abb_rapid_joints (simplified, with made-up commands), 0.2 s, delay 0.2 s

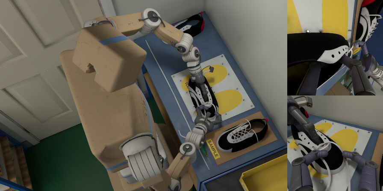R joints 3 12 -41 82 -4 -12 109, 416 -32 44, 68 58 -46, 59 -80 -12, 34, tips 0 -25 130, 0 25 131. L joints 61 18 -105 61 -26 20 -134, 412 45 42, 1 -69 -72, 4 -72 69, 0, tips 0 7 147, 0 -8 148. Torso joints 620. Base. Camera 51 -580 1660, 5 43 -90, 92 -37 -12
T_ROB_R: MoveAbsJ [2.7,12.3,-41.0,81.7,-4.1,-12.2,108.7], v10, fine, tool0;
T_ROB_R: g_MoveTo 33.6;
T_ROB_R: Set_thumb [0.0,-25.3,129.9];
T_ROB_R: Set_index [0.0,24.9,130.6];
T_ROB_L: MoveAbsJ [61.4,18.4,-105.2,60.6,-25.7,19.8,-133.6], v10, fine, tool0;
T_ROB_L: g_MoveTo 0.0;
T_ROB_L: Set_thumb [0.0,7.0,147.5];
T_ROB_L: Set_index [0.0,-8.3,148.1];
Set_torso [620.1];
Set_base [0.0,0.0,0.0];

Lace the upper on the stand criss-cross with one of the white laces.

T_ROB_R: MoveAbsJ [2.7,12.2,-41.0,81.4,-3.9,-12.2,108.5], v10, fine, tool0;
T_ROB_R: g_MoveTo 34.0;
T_ROB_R: Set_thumb [0.0,-25.5,130.3];
T_ROB_R: Set_index [0.0,25.0,130.5];
T_ROB_L: MoveAbsJ [63.1,21.5,-104.6,64.8,-26.9,19.9,-133.2], v100, fine, tool0;
T_ROB_L: Set_thumb [0.0,-7.4,140.8];
T_ROB_L: Set_index [0.0,10.0,139.4];
Set_base [0.1,0.0,0.0];
